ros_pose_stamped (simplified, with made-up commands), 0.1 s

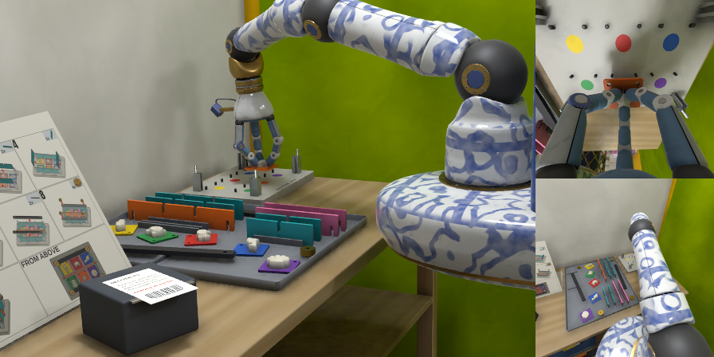R 621 -276 870, -10 -3 -99, -49 -87 8, 15, tips 0 -14 145, 10 4 146, -18 10 146. Base. Camera -258 1406 1286, 44 -87 -24, -89 -45 -4
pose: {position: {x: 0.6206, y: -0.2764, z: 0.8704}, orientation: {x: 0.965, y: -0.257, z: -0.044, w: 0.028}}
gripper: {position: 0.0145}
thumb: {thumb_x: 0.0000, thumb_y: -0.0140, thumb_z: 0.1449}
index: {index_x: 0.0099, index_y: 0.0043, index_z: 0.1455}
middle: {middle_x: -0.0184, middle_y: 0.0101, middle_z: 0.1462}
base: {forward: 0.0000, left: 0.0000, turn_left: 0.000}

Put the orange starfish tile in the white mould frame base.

pose: {position: {x: 0.6205, y: -0.2774, z: 0.8655}, orientation: {x: 0.965, y: -0.257, z: -0.044, w: 0.029}}
gripper: {position: 0.0004}
thumb: {thumb_x: 0.0000, thumb_y: -0.0123, thumb_z: 0.1445}
index: {index_x: 0.0029, index_y: 0.0045, index_z: 0.1427}
middle: {middle_x: -0.0103, middle_y: 0.0070, middle_z: 0.1434}
base: {forward: 0.0000, left: -0.0002, turn_left: 0.000}
